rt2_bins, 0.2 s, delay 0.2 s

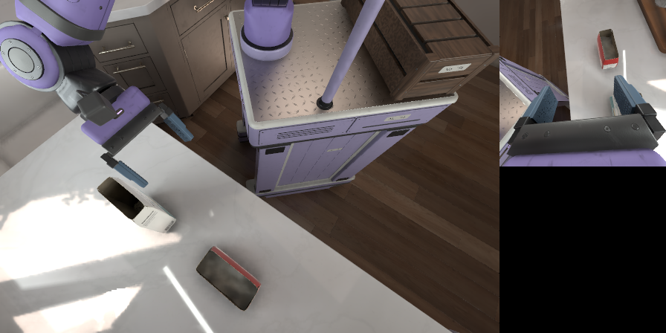R 526 462 250, -54 55 -64, 71 70 0, 94. Camera 407 639 569, -7 -39 -92, -99 16 0

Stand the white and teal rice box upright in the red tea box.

0 162 130 127 130 129 130 0
